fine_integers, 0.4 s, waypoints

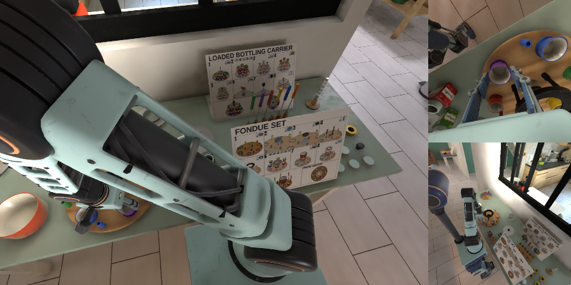R 257 365 76, 13 -2 -99, 22 98 1, 56. Base. Camera -10 119 750, 55 -13 -83, -23 -97 0
25671,36527,7581,3314,29933,-131,5561,0,0,0

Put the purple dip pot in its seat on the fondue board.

25619,36496,6771,3305,29930,-125,4644,0,6,-1
